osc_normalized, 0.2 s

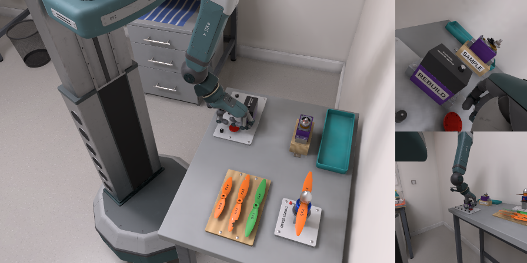R 399 148 21, 0 0 -100, 93 36 0, 23, tips 16 20 107, 17 73 107, 6 43 74. Base. Camera 869 -433 844, -49 45 -75, 72 69 -6

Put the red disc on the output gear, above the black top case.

[-0.006, 0.001, -0.069, 0.000, 0.000, 0.000, 0.51, 0.000, 0.000, 0.000, 0.000, 0.000, 0.000, 0.000, 0.000, 0.000, 0.000, 0.000, 0.000]
